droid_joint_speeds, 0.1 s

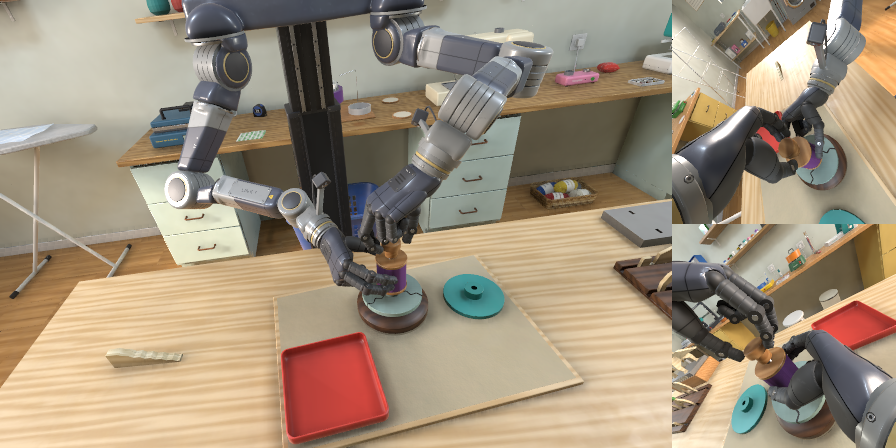R joints 52 33 -104 95 -29 -26 143, 529 27 104, 37 86 -34, 92 -40 0, 46, tips 16 17 124, 25 77 125, 7 78 125, -10 43 56, -22 41 51. L joints 27 81 -84 71 107 -67 -50, 532 32 174, 0 0 -100, -3 100 0, 37, tips 15 -21 124, 24 -72 125, 6 -73 125, -10 -41 66, -22 -39 59. Torso joints 593. Base. Camera 979 -119 542, -82 11 -57, 20 97 -11

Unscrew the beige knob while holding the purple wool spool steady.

[0.01, -0.01, -0.01, 0.00, -0.01, 0.00, 0.00, 0.68, 0.000, 0.000, 0.000, 0.000, 0.000, 0.000, 0.000, 0.000, 0.000, 0.000, 0.000, 0.000, 0.000, 0.000, 0.000, -0.77, 0.15, 0.05, -1.30, 0.54, -1.29, -2.21, 0.62, 0.000, 0.000, 0.000, 0.000, 0.000, 0.000, 0.000, 0.000, 0.000, 0.000, 0.000, 0.000, 0.000, 0.000, 0.000, 0.002, 0.000, 0.000, 0.00]
